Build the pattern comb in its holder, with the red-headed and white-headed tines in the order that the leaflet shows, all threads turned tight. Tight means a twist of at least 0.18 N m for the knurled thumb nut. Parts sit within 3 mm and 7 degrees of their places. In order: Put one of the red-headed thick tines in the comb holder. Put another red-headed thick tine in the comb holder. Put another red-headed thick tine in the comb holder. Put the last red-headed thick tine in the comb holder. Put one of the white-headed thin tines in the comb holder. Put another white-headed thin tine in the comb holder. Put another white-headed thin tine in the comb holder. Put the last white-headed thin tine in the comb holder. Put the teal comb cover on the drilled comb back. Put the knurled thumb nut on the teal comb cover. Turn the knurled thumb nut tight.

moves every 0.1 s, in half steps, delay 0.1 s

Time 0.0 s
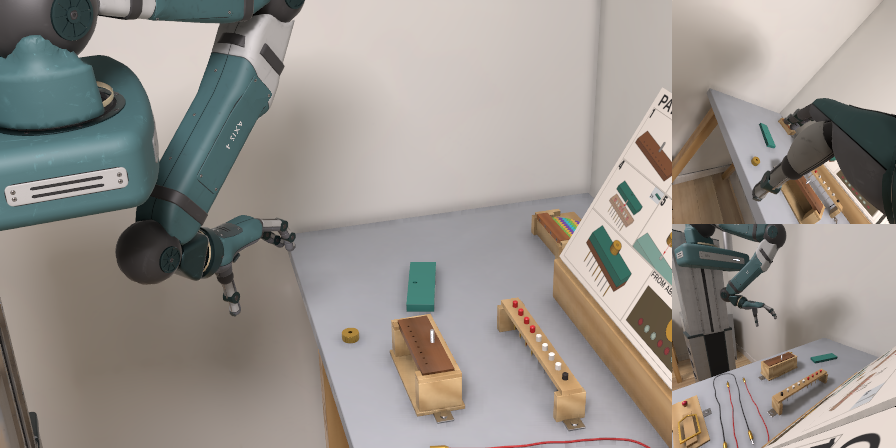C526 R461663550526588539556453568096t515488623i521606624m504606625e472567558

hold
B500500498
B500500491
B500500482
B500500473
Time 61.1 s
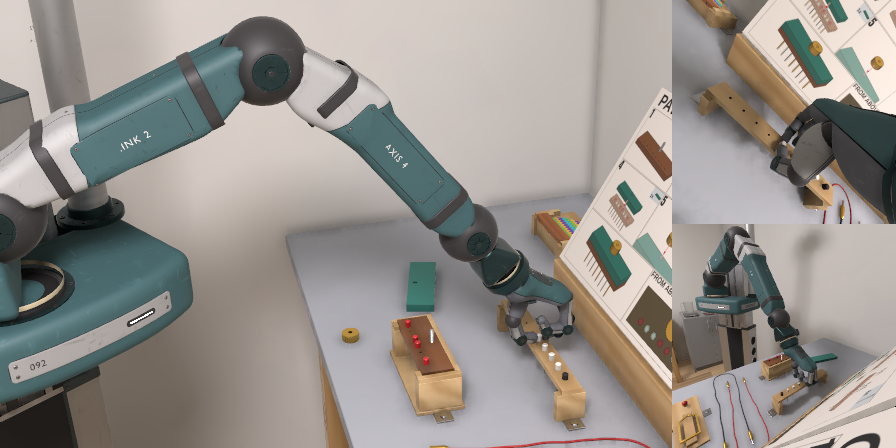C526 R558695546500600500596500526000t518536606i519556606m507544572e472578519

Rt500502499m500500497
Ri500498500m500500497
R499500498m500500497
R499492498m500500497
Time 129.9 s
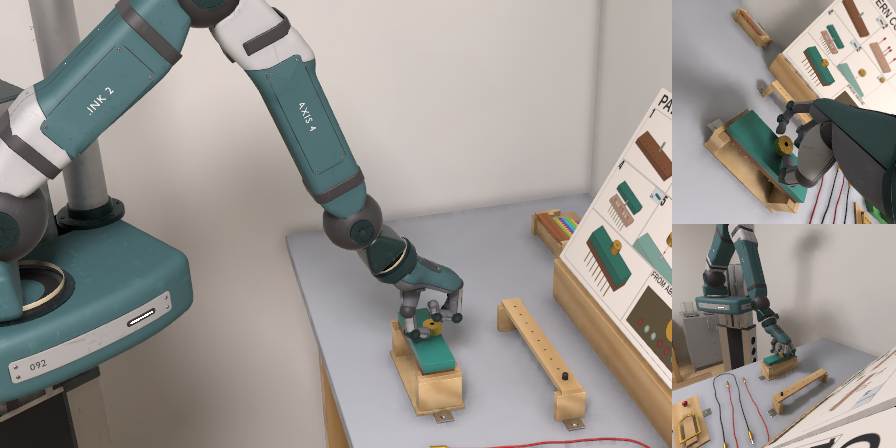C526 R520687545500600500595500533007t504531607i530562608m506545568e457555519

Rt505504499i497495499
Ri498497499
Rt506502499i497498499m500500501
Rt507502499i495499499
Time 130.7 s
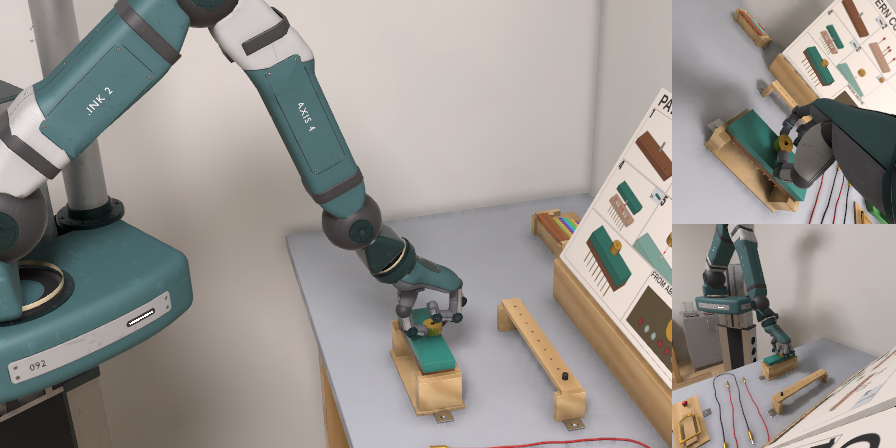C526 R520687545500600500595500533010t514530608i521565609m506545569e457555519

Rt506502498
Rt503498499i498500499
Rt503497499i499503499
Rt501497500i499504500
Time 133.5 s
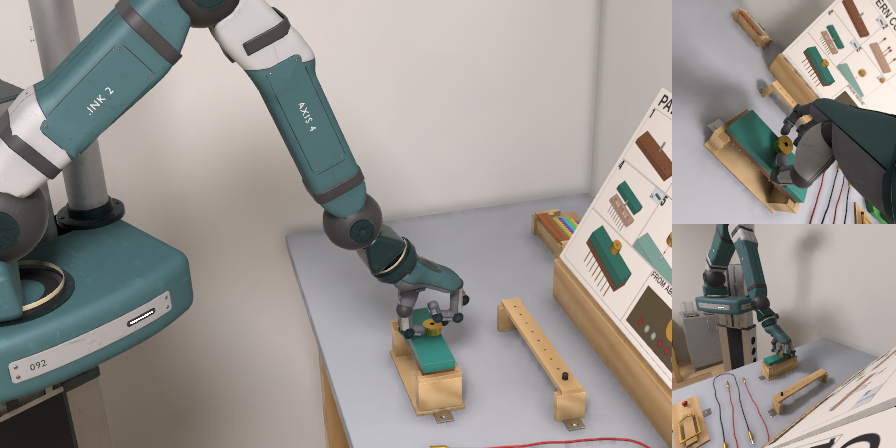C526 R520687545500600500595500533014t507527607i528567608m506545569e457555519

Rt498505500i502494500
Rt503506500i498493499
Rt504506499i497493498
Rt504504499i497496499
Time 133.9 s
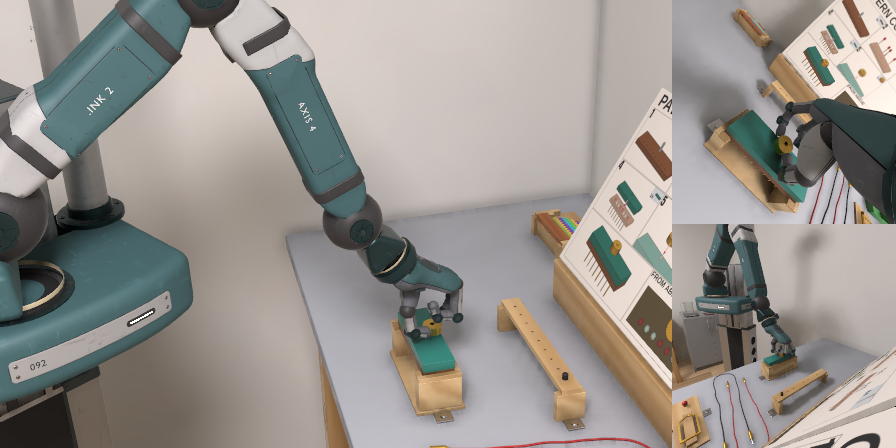C526 R520687545500600500595500533005t505532607i529559608m506545569e457555519

Rt504503499i497498499
Rt506502499i496499499
Rt507502499i495499499
Rt508501498i494499498
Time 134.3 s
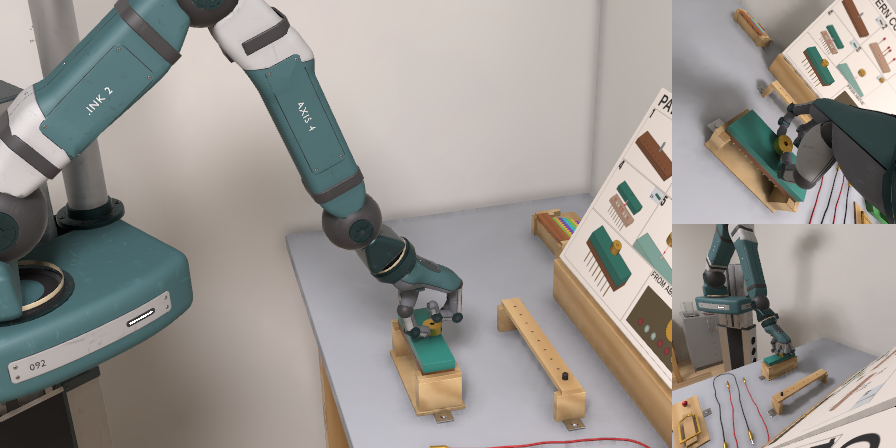C526 R520687545500600500595500533007t508532608i527562609m506545569e457555519

R503502501t509501498i494498498
Rt508501498i494497498
Rt507502498
Rt506502498
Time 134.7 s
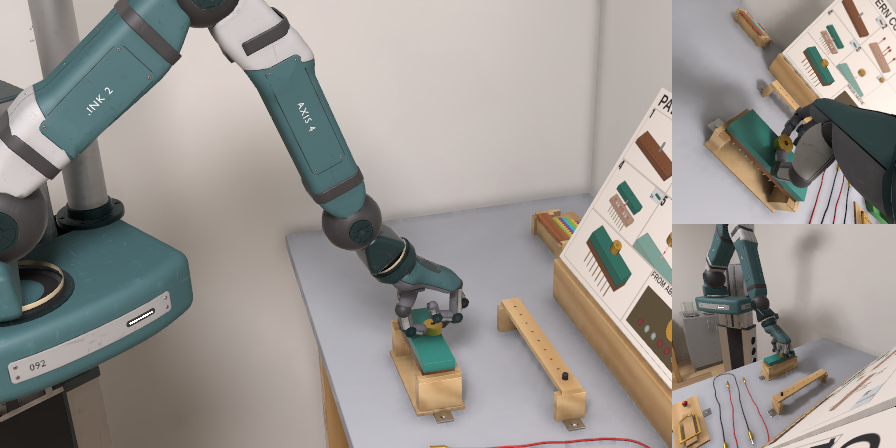C526 R520687545500600500595500533010t516530607i519565608m506545569e457555519

Rt504498499i499501499
Rt503497499i499504499
Rt501497500
Rt495498500i503502500
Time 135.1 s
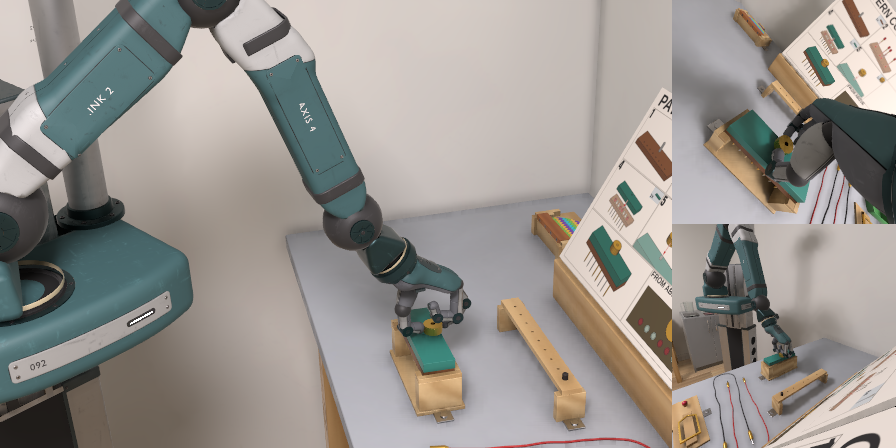C526 R520687545500600500595500533015t520526607i518568607m506545569e458555519

Rt489500500i509499500
Rt485502500i513496500
Rt489504500i510495500
Rt495505500i504495500
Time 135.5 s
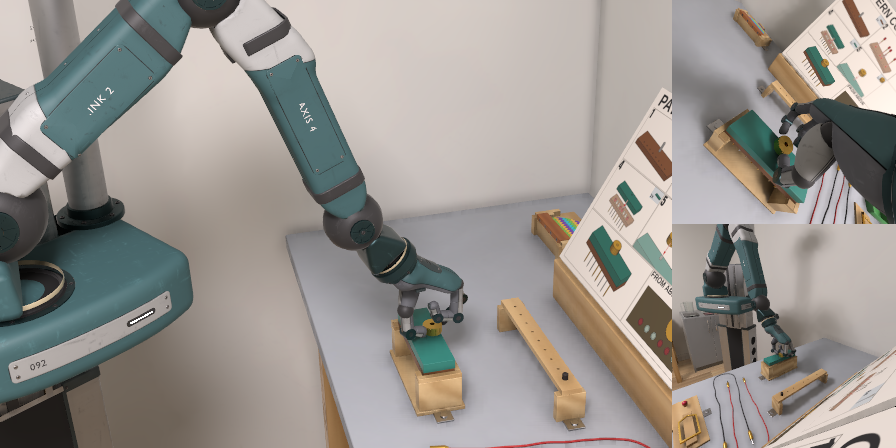C526 R520687545500600500595500533013t505528607i530565608m506545569e458555519

Rt501506499i499494499
Rt504507499i497493499
Ri497495499
Rt504503499i497497499
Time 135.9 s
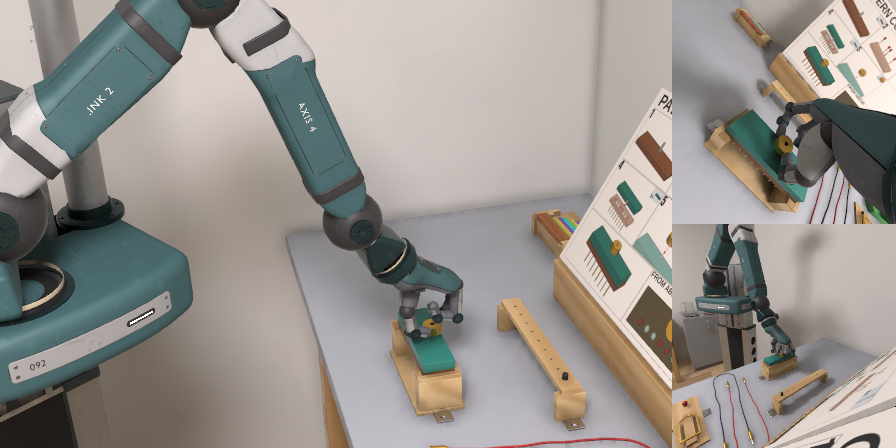C526 R520687545500600500595500533005t505532607i529560608m506545569e458555519

Rt505502499i496498499
Rt506502499i495499499
Rt508501498i495499498
Rt509501498i494498498
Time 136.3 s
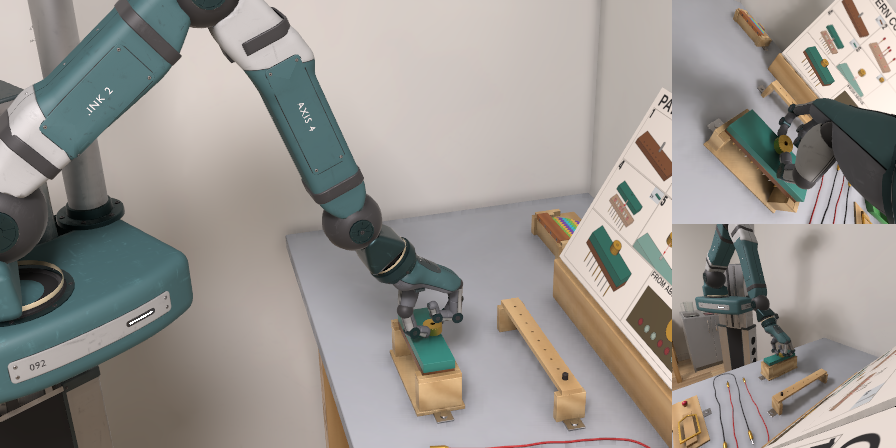C526 R520687545500600500595500533008t509531608i525563609m506545569e457555519

Rt509501498i494497498
Rt508502498i495496498
Rt506502498i497495498
Rt503498499i498499499
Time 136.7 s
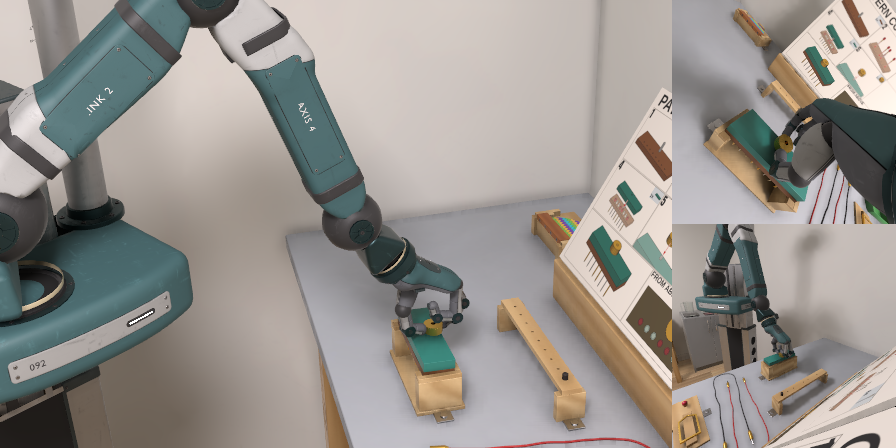C526 R520687545500600500595500533011t517529607i518565608m506545569e458555519

Rt503497499i499502499
Rt501497500i499504500
Rt498498500i502503500
Rt491500500i507501500
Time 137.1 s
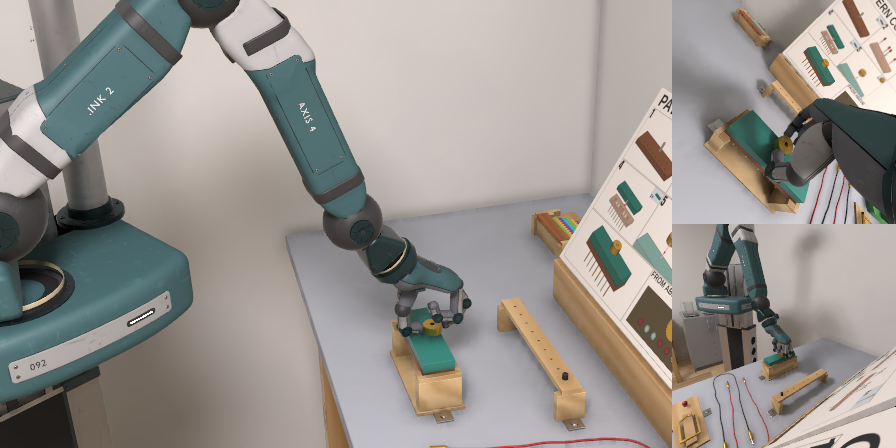C526 R520687545500600500595500533016t519526607i518568608m506545569e458555519

Rt486502500i512497500
Rt486503500i511496500
Rt492504500i506495500
Rt499505499i501494499
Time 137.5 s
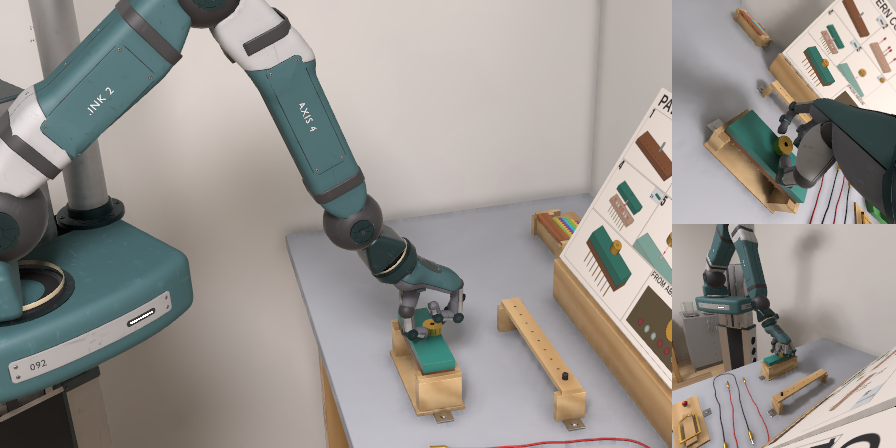C526 R520687545500600500595500533010t503529607i531564608m506545569e458555519

Rt504507499i498493499
Rt505506499i497494499
Ri497497499
Rt505503499i497498499
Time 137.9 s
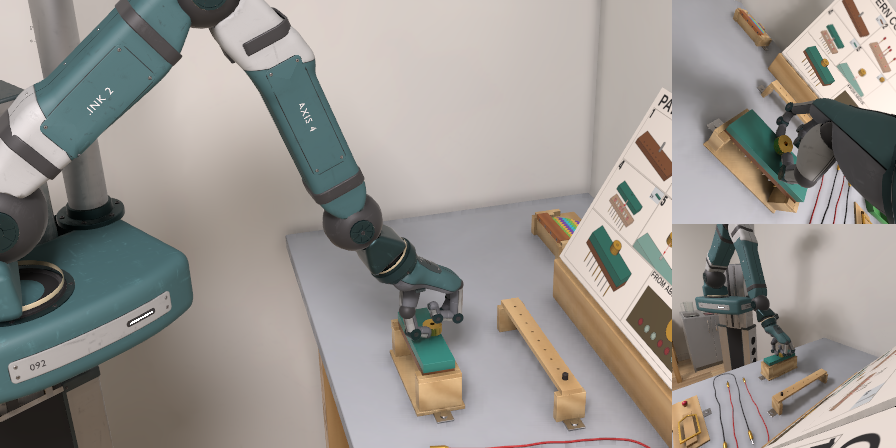C526 R520687545500600500595500533005t505532607i529560608m506545569e458555519

Rt506502499i496499499
Rt508501499i495499499
Rt509501498i494499498
Rt509501498i494498498
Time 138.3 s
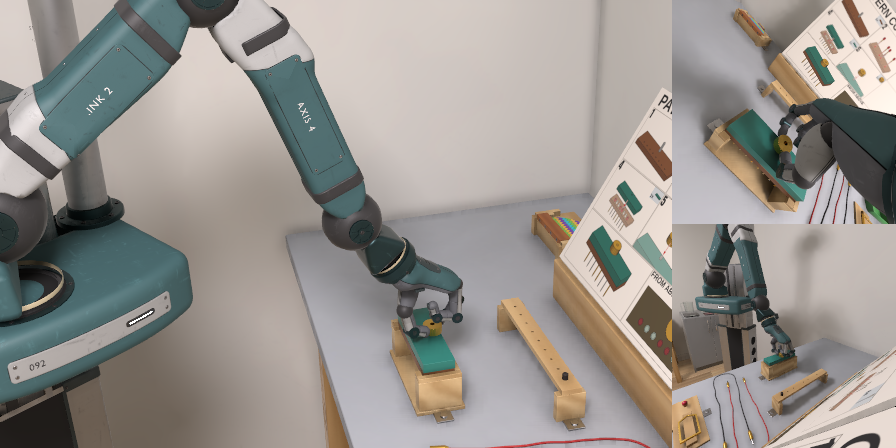C526 R520687545500600500595500533008t510531608i524564609m506545569e457555519

Rt508501498i494497498
Rt507502498
hold
Rt504498499i499501499
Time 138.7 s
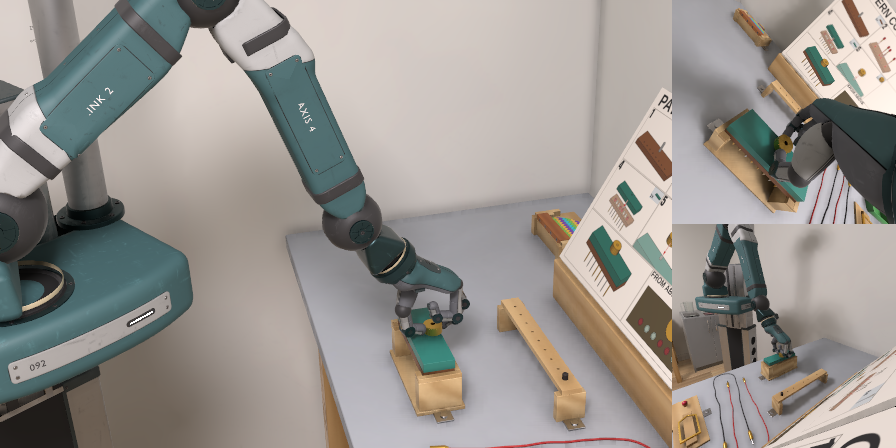C526 R520687545500600500595500533011t517529607i518565608m506545569e458555519

Rt503496499i499504499
Rt500497500i500504500
Rt494498500i505502500
Rt488501500i511499500
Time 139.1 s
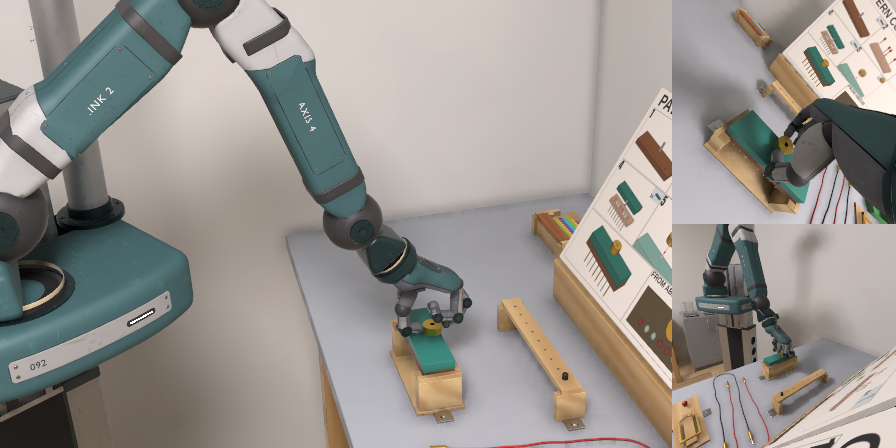C526 R520687545500600500595500533016t518526607i519569608m506545569e458555519

Rt486503500i513496500
Rt489504500i508495500
Rt496505500i502494500
Rt502506499i498493499
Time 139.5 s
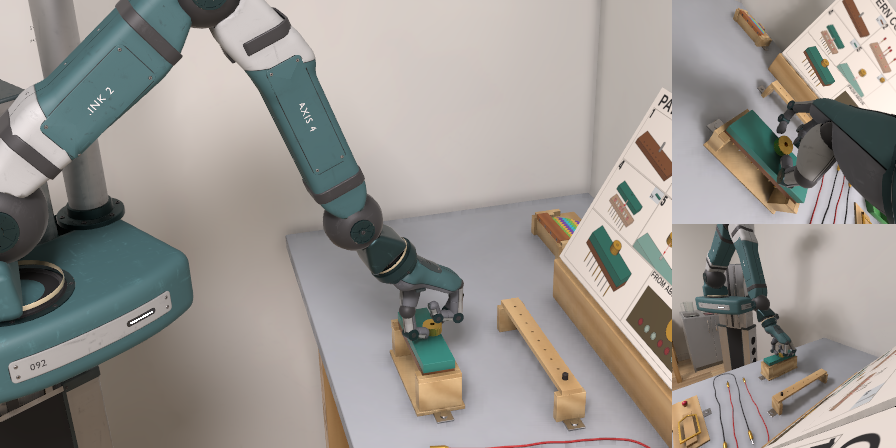C526 R520687545500600500595500533010t503529607i531563608m506545569e458555519

Rt505507499i497493499
Rt504505499i497496499
R500500500t504503499
Rt505502499i496499499
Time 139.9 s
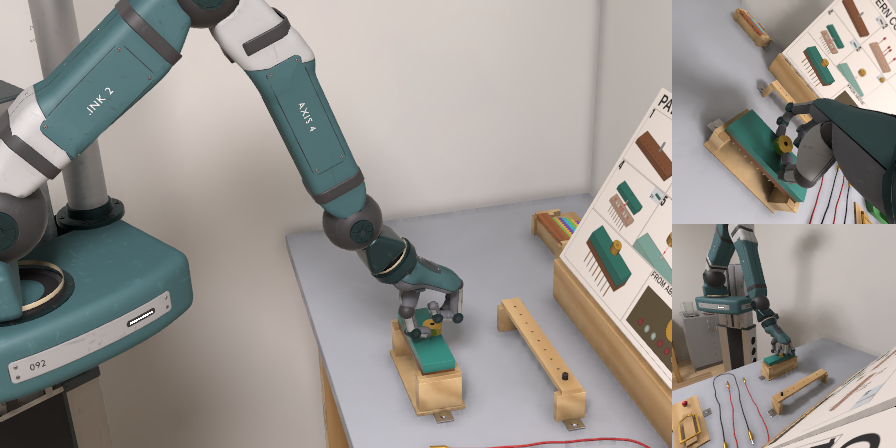C526 R520687545500600500595500533006t506532607i529560608m506545569e458555519

Rt507502498i496499498
Rt508501498i494499498
Rt509501498i494498498
Rt509501498i494497498
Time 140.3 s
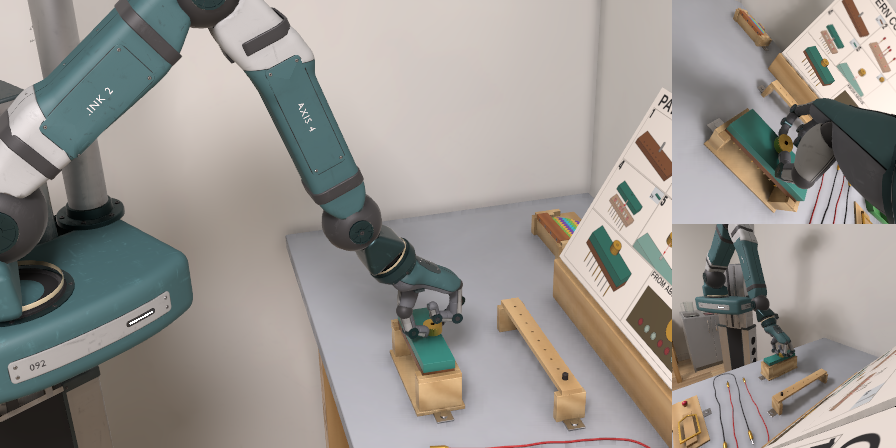C526 R520687545500600500595500533009t513531607i522565609m506545569e458555519

Rt508501498i495496498
Rt506502498
Rt503498499i498499499
Rt502497500i499503500
